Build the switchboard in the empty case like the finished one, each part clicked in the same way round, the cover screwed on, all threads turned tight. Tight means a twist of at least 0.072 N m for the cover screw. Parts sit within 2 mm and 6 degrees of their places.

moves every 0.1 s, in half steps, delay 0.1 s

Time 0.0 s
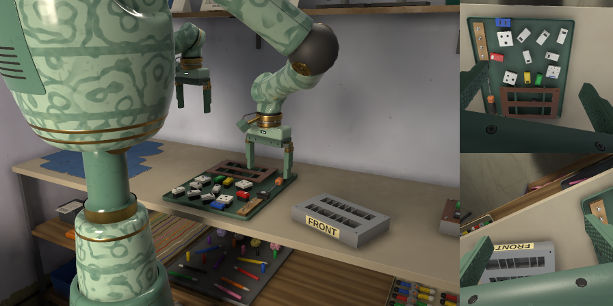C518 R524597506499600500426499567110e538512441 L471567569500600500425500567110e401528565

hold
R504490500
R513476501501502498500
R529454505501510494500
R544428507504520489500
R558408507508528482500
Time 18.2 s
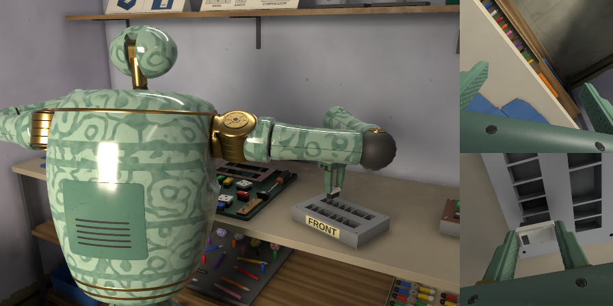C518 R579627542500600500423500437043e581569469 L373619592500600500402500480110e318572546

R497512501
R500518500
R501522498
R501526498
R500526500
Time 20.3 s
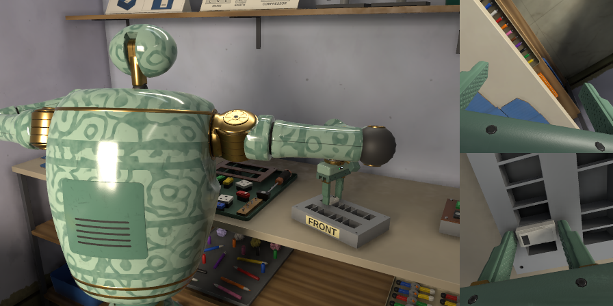C518 R579636542500600500423500437050e581568470 L373619592500600500402500480110e319572546

R495470502
R477468512500496500500
R451472526499492502500
R422478541500486500500
R399484554500480500500
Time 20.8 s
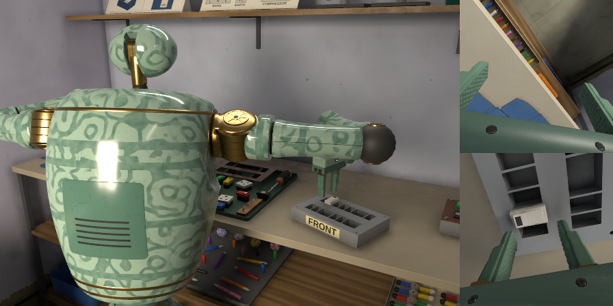C518 R571629546500600500425500433050e582565476 L373618592500600500402500480110e319572546

R385492557500478500500
R381496557500476500500
R379496556502472501500e482466614
R378496553501472503500e471466617
R378496551502472501500
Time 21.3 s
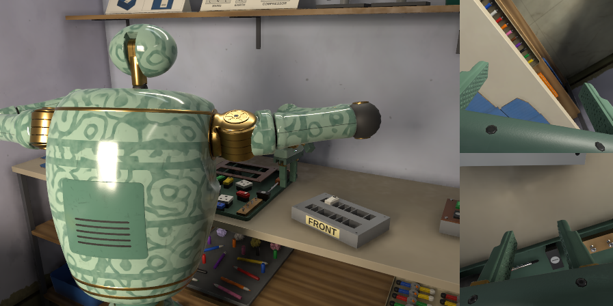C518 R539627561500600500443500418050e579556506 L373618592500600500402500480110e319571546

R376496550500472500500
R374496549500472500500
R376498545501474503500
R383502542501476503500
R393508536502480501500
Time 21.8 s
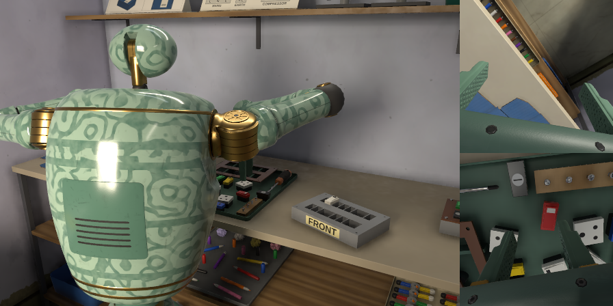C518 R506627574500600499465499406050e561552536 L373619592500600500402500480110e319572546

R413518529502484501500
R432526524502488501500
R460532514502492501500
R481530505
R495518502502498501500
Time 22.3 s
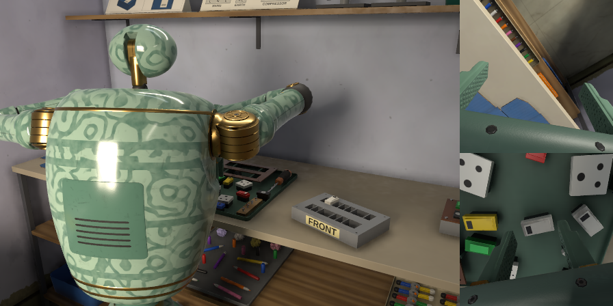C518 R487633580501600499477500403050e548557548 L373619592500600500402500480110e319572546

hold
R500500500
hold
R500500500
R498510499
R497520498500502500500e495506504
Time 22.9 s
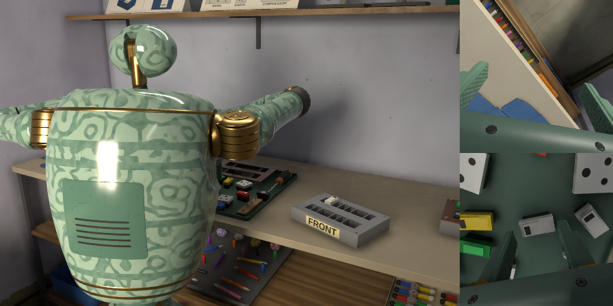C518 R486636580500600500478500403050e548558548 L373619592500600500402500480110e319572546

R498526499
R500524500
R501514498
hold
hold
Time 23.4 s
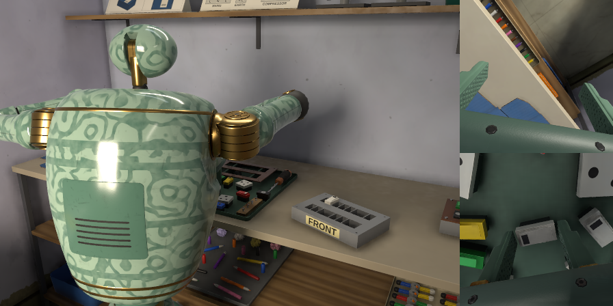C518 R486641580500600500477500403050e547561549 L373619592500600500402500480110e319572546

R498500499500500500484
hold
R501498498
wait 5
R500498500
hold
hold
R500500500
hold
